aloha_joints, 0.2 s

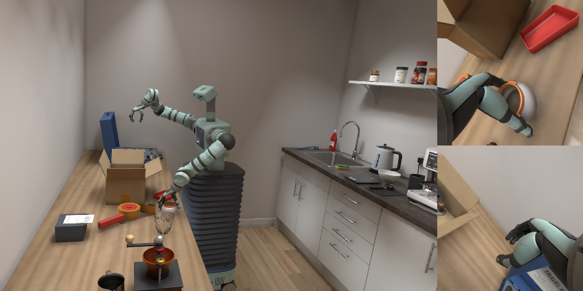R joints 95 57 -47 106 117 -126 109, 502 -137 398, 0 0 -100, 100 0 0, 34, tips 12 16 104, 18 62 105, 3 62 105. L joints 54 100 -90 110 104 -22 -10, 367 436 25, -15 8 -99, -85 49 17, 81, tips 12 11 103, 18 -88 105, 3 -87 105. Torso joints 267. Base. Camera 710 1990 733, -35 -91 -21, -94 33 9
[0.950, 1.754, -1.563, 1.920, 1.818, -0.390, -0.181, 1.00, 0.012, 0.011, 0.103, 0.018, -0.088, 0.105, 0.003, -0.087, 0.105, 1.657, 0.999, -0.819, 1.847, 2.049, -2.203, 1.895, 0.42, 0.012, 0.016, 0.104, 0.018, 0.062, 0.105, 0.003, 0.062, 0.105, 0.267, 0.000, 0.000, 0.000]

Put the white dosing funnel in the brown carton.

[0.980, 1.804, -1.536, 1.960, 1.859, -0.454, -0.166, 0.92, 0.013, 0.003, 0.105, 0.018, -0.085, 0.105, 0.003, -0.086, 0.106, 1.659, 1.000, -0.820, 1.848, 2.052, -2.204, 1.896, 0.42, 0.012, 0.016, 0.104, 0.018, 0.062, 0.105, 0.003, 0.063, 0.105, 0.267, 0.000, 0.000, 0.000]
